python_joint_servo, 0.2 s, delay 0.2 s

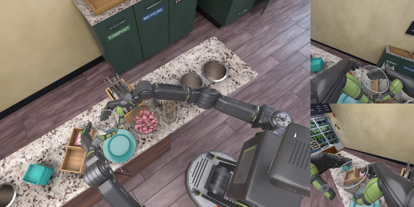R joints 90 -2 -49 40 71 -56 51, 694 111 259, -2 80 -61, 100 2 0, 67, tips 15 6 125, 21 90 126, 4 86 125, -12 84 122, -27 85 109. L joints 95 31 -55 57 -97 67 -131, 690 161 306, 13 -73 -67, -99 -17 0, 96, tips 15 12 123, 21 -106 124, 4 -106 125, -13 -107 122, -28 -104 102. Torso joints 400. Camera 346 217 1019, 25 -33 -91, -88 -47 -7
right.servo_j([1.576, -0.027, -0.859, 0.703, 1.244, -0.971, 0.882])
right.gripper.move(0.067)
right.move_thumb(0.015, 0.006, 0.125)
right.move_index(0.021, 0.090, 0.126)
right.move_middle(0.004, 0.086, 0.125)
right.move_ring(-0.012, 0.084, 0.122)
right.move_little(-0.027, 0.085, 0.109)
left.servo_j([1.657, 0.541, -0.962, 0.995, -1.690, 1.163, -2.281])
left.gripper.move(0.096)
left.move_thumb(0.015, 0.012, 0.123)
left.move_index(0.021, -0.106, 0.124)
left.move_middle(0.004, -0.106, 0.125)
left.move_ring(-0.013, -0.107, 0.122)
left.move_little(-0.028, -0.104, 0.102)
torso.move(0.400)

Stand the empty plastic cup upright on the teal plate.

right.servo_j([1.576, -0.028, -0.860, 0.704, 1.243, -0.971, 0.883])
right.gripper.move(0.053)
right.move_thumb(0.014, 0.016, 0.125)
right.move_index(0.021, 0.084, 0.126)
right.move_middle(0.004, 0.082, 0.124)
right.move_little(-0.028, 0.085, 0.109)
left.servo_j([1.641, 0.511, -0.980, 1.014, -1.719, 1.129, -2.235])
left.gripper.move(0.093)
left.move_thumb(0.015, 0.008, 0.124)
left.move_index(0.021, -0.098, 0.126)
left.move_middle(0.004, -0.101, 0.125)
left.move_ring(-0.013, -0.101, 0.122)
left.move_little(-0.028, -0.101, 0.104)
